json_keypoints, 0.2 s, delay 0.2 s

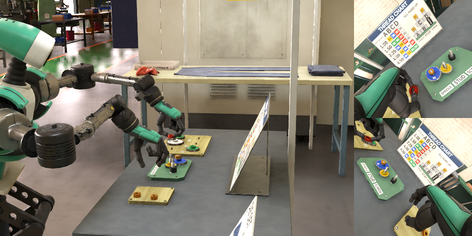R 519 -105 86, 3 0 -100, 99 16 3, 35, tips 15 22 124, 24 72 126, 6 72 125, -10 40 66, -22 39 59. L 602 181 85, 0 0 -100, -94 35 0, 10, tips 18 -29 107, 18 -63 108, 6 -45 63, -10 -43 56, -22 -42 51. Camera 497 -1736 619, 6 97 -23, 100 -7 -2
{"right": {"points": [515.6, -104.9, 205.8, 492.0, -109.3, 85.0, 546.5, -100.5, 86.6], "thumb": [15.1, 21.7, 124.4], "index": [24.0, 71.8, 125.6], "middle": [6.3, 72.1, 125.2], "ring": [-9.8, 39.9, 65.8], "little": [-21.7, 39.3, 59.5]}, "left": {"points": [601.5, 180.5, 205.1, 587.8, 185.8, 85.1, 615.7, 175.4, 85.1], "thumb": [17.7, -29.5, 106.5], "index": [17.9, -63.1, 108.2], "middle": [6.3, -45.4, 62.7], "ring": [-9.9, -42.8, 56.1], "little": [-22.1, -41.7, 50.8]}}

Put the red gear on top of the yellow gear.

{"right": {"points": [478.9, -186.1, 198.1, 454.4, -195.2, 77.8, 506.3, -176.5, 78.4], "thumb": [15.2, 21.7, 124.4], "index": [24.4, 72.5, 125.2], "middle": [6.6, 72.0, 125.0], "ring": [-9.9, 40.2, 65.8], "little": [-21.5, 39.5, 59.3]}, "left": {"points": [595.3, 89.0, 204.9, 585.6, 92.1, 84.9, 604.8, 86.6, 84.9], "thumb": [17.7, -35.8, 103.2], "index": [19.6, -53.5, 103.2], "middle": [6.3, -45.5, 62.5], "ring": [-10.0, -42.9, 56.1], "little": [-21.8, -41.7, 50.6]}}
